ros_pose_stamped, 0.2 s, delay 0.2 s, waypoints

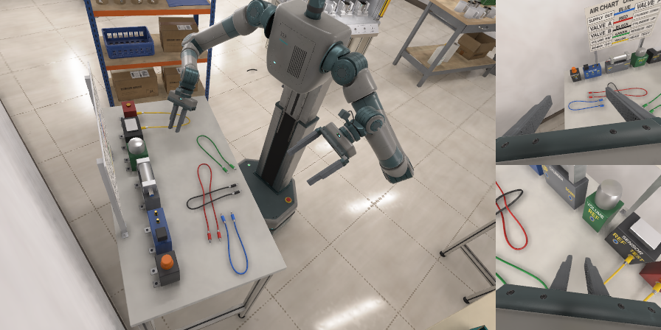R 537 -257 109, 46 14 -88, 31 -95 1, 30. L 495 384 427, 76 -27 -60, -40 -91 -11, 128. Base. Camera 1140 617 1153, -53 -36 -76, -70 69 16
right_pose: {position: {x: 0.5370, y: -0.2573, z: 0.1086}, orientation: {x: -0.957, y: -0.152, z: -0.245, w: 0.036}}
right_gripper: {position: 0.0296}
left_pose: {position: {x: 0.4947, y: 0.3842, z: 0.4268}, orientation: {x: 0.869, y: -0.209, z: 0.446, w: 0.046}}
left_gripper: {position: 0.1280}
base: {forward: 0.0000, left: 0.0000, turn_left: 0.000}

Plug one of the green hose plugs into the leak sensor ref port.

right_pose: {position: {x: 0.5155, y: -0.1938, z: 0.1086}, orientation: {x: -0.916, y: -0.315, z: -0.234, w: 0.083}}
left_pose: {position: {x: 0.4944, y: 0.3845, z: 0.4268}, orientation: {x: 0.869, y: -0.209, z: 0.447, w: 0.046}}
base: {forward: -0.0002, left: -0.0006, turn_left: 0.001}
